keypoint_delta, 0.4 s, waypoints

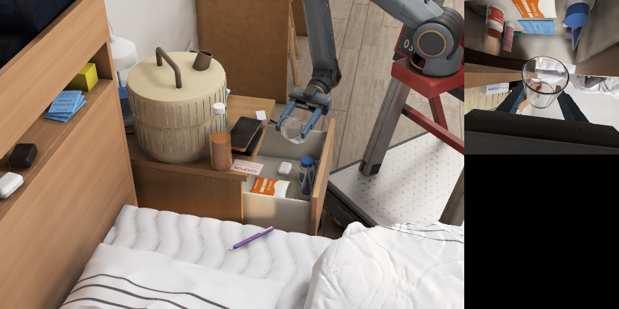R 148 1083 1504, -48 17 -86, 87 0 -49, 73. Camera 1638, -2 62 79, 100 3 0

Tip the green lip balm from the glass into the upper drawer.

R507465513526541492516562520
